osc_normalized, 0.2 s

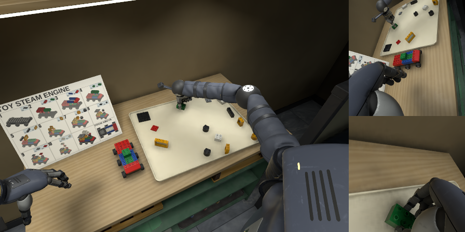R 577 -617 27, 1 0 -100, 13 -99 0, 14, tips 15 25 124, 15 66 125, 7 43 71, -10 40 63, -21 39 57. L 614 131 254, 0 0 -100, 8 100 0, 96, tips 15 12 123, 21 -106 124, 4 -106 125, -13 -107 122, -28 -104 102. Base. Camera 216 192 818, 32 -63 -71, -89 -46 2

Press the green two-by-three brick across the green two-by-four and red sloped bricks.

[0.004, 0.047, 0.030, 0.000, 0.000, 0.063, 0.99, 0.000, 0.000, 0.000, 0.000, 0.000, 0.000, 0.000, 0.000, -0.008, 0.000, 0.000, -0.012, 0.005, 0.000, -0.008, 0.000, 0.000, 0.000, 0.000, 0.000, 0.000, -1.00, 0.000, 0.000, 0.000, 0.000, 0.000, 0.000, 0.000, 0.000, 0.000, 0.000, 0.000, 0.000, 0.000, 0.000, 0.000, 0.000, 0.000, 0.000]
